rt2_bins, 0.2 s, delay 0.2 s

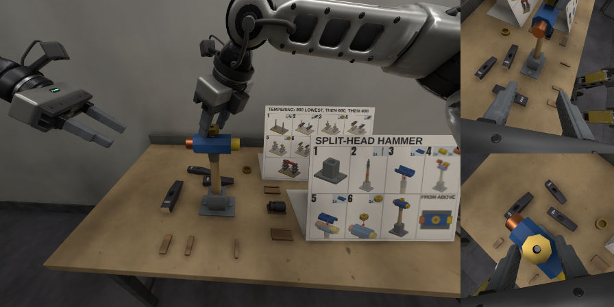R 460 -46 302, 32 28 -90, 64 -76 0, 48. L 473 171 302, -5 -71 -70, -100 6 0, 55. Base. Head -12 35. Camera 126 -18 460, 80 -17 -57, -21 -98 0

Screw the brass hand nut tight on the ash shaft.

0 128 128 128 109 150 127 144 128 128 128 128 128 128 129 128 128 128 128 128
